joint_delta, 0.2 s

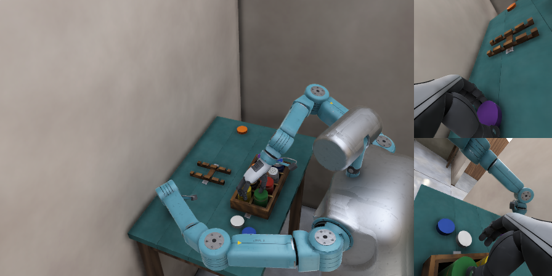R joints 120 23 -93 119 75 -53 46, 438 63 953, 5 8 -100, 50 86 10, 52, tips 14 13 123, 21 80 126, 4 79 125. L joints 101 36 -85 62 97 -56 -19, 698 211 866, 0 0 -100, -74 67 0, 44, tips 15 -17 124, 21 -76 125, 4 -76 125. Torso joints 177. Base. Camera -55 914 2004, 49 -61 -62, -82 -57 -8

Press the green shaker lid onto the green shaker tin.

R485503486508467510514499t501501501i500500500m500500500 L501497501494502498496485t501487498i500509499m500503499 T499 B500500500
